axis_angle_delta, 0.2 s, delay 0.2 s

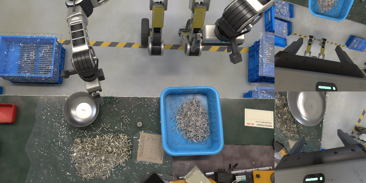R 534 -394 128, 21 5 -98, -93 -30 -21, 110. L 431 13 303, 0 0 -100, 0 -100 0, 110. Camera 725 -230 1022, -20 0 -98, -1 100 0

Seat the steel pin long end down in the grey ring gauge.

right position: 2.3 -0.2 1.6; rotation: -0.87 0.35 -0.34 11.5
left position: 0.0 0.0 0.0
